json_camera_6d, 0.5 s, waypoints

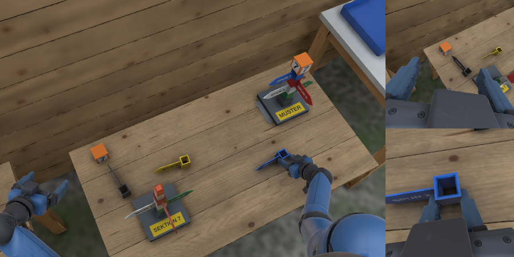R 382 127 1601, -38 -24 89, 87 -43 25, 35. L -418 154 1121, 15 -37 91, 97 22 -7, 94. Base. Camera 1504, 4 -45 -89
{"right": {"position": [0.382, 0.127, 1.601], "rotation": [-0.327, -0.869, -0.371, 0.865, -0.433, 0.253], "gripper": 0.035}, "left": {"position": [-0.418, 0.154, 1.121], "rotation": [0.177, -0.900, -0.399, 0.972, 0.224, -0.073], "gripper": 0.094}, "base": [0.000, 0.000, 0.000]}

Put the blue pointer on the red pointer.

{"right": {"position": [0.378, 0.113, 1.568], "rotation": [-0.326, -0.870, -0.371, 0.865, -0.433, 0.254], "gripper": 0.000}, "left": {"position": [-0.418, 0.154, 1.121], "rotation": [0.177, -0.900, -0.399, 0.972, 0.224, -0.073], "gripper": 0.094}, "base": [0.000, 0.000, 0.000]}
